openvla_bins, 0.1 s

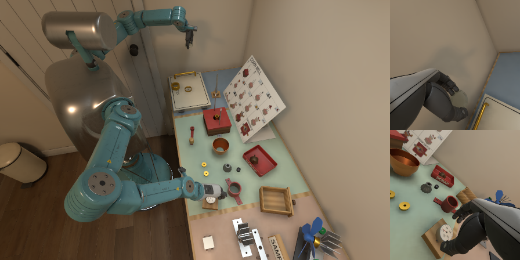R 67 282 787, 4 58 81, 99 -11 3, 59, tips 15 10 124, 21 84 126, 4 84 125. L -34 -522 1116, 3 58 81, -24 79 -56, 42, tips 15 -18 125, 21 -74 126, 4 -75 125. Base. Camera 1666, -4 -59 -81

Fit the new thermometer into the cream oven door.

128 131 133 128 128 128 148 128 129 128 128 128 128 128 128 128 128 128 128 128 128 128 74 128 128 128 128 128 128 128 128 128 128 128 128
